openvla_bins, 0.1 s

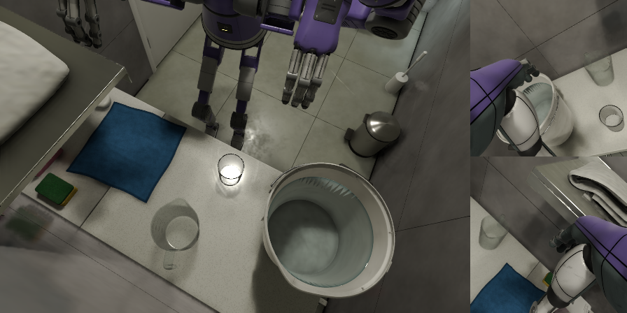R -223 -247 475, -5 38 92, -25 89 -38, 96, tips 15 -12 123, 21 106 124, 4 106 125, -13 107 122. L 113 -164 504, -6 38 92, 26 -89 38, 96, tips 15 36 106, 21 -130 107, 4 -130 108, -13 -131 105. Camera 834, 5 -38 -92

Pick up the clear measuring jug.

128 128 128 128 128 128 255 128 128 128 128 128 128 128 128 128 128 128 128 124 135 131 128 127 134 255 128 128 128 128 128 128 128 128 128 128 128 128
